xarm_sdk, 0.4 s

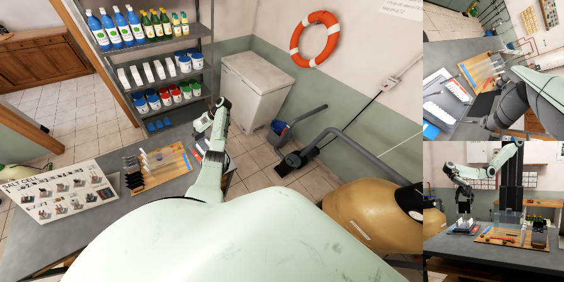R 573 -386 213, 41 -3 -91, 11 99 1, 51, tips 20 7 149, 19 102 150, 8 53 77, -14 51 69. Base. Camera 83 -50 940, 43 -39 -82, -67 -74 0
arm.set_servo_cartesian([572.6, -385.8, 212.6, 179.3, 24.1, 173.3])
arm.set_gripper_position(378)
arm.move_thumb(19.7, 7.4, 148.6)
arm.move_index(19.4, 102.0, 149.7)
arm.move_middle(8.0, 53.4, 77.4)
arm.move_ring(-13.6, 50.8, 69.2)
base.move(0.0, 0.0, 0.0)

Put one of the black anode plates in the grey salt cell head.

arm.set_servo_cartesian([575.2, -397.7, 171.4, 180.1, 24.2, 173.8])
arm.set_gripper_position(268)
arm.move_thumb(19.8, 14.5, 148.7)
arm.move_index(20.0, 94.7, 149.7)
arm.move_middle(8.0, 53.5, 77.8)
arm.move_ring(-13.6, 50.7, 69.2)
